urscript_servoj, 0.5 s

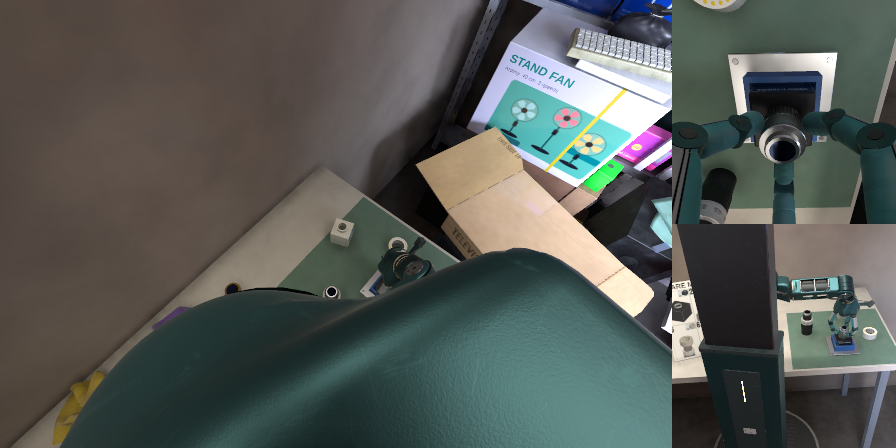R joints 82 0 93 36 -76 113, 187 -316 81, 0 0 -100, -94 33 0, 39, tips 0 -28 152, 23 13 152, -25 14 152. Torso joints 839. Base. Camera 80 -39 915, 37 -28 -89, -61 -79 0
servoj([1.4327, -0.0061, 1.6318, 0.6297, -1.3192, 1.9779])
rq_move(188)
set_thumb([0.000, -0.028, 0.152])
set_index([0.023, 0.013, 0.152])
set_middle([-0.025, 0.014, 0.152])
set_torso([0.839])
set_base([0.000, 0.000, 0.0000])

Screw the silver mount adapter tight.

servoj([1.4396, 0.1835, 1.3964, 0.6536, -1.8564, 1.2293])
rq_move(200)
set_thumb([0.000, -0.025, 0.152])
set_index([0.020, 0.012, 0.152])
set_middle([-0.020, 0.012, 0.152])
